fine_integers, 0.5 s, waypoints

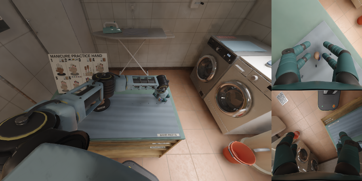R 333 -242 456, 0 0 -100, 0 100 0, 112, tips 19 -66 131, 19 66 131, -19 66 131, -19 -66 131. L 610 86 35, 34 -7 -94, -19 -98 0, 32, tips 19 24 131, 19 -24 131, -19 -24 131, -19 24 131. Base. Head 29 49. Camera 122 36 632, 58 32 -75, 48 -88 0
33345,-24166,45575,0,-31398,-21,11170,1858,-6587,13115,1857,6572,13120,-1857,6572,13120,-1857,-6572,13120,61011,8643,3548,30420,-2941,5387,3167,1857,2410,13132,1857,-2377,13129,-1857,-2395,13087,-1857,2379,13149,0,0,0,4987,8525

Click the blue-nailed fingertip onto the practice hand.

33364,-24154,45569,4,-31401,-15,11170,1858,-6583,13116,1857,6567,13123,-1857,6567,13123,-1857,-6567,13123,61022,8769,3407,30488,-2890,5396,3169,1857,2440,13135,1857,-2370,13132,-1857,-1195,12787,-1857,1079,12749,0,-44,-8,4983,8525
